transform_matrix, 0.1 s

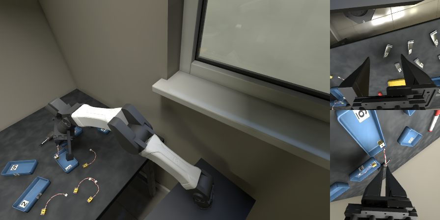R 636 -22 897, 58 38 -72, 21 79 58, 7. L 271 332 929, 2 -1 -100, -2 100 -1, 75. Camera 12 -58 1510, 51 -51 -70, -71 -71 0
right matrix: -0.785 0.208 0.583 0.636 0.488 0.787 0.377 -0.022 -0.381 0.581 -0.720 0.897; gripper: 0.007
left matrix: -1.000 -0.016 0.019 0.271 -0.016 1.000 -0.008 0.332 -0.019 -0.008 -1.000 0.929; gripper: 0.075

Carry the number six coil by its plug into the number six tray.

right matrix: -0.816 0.231 0.530 0.616 0.457 0.818 0.348 -0.022 -0.353 0.526 -0.773 0.887; gripper: 0.002
left matrix: -1.000 -0.018 0.017 0.271 -0.018 1.000 -0.008 0.332 -0.017 -0.008 -1.000 0.929
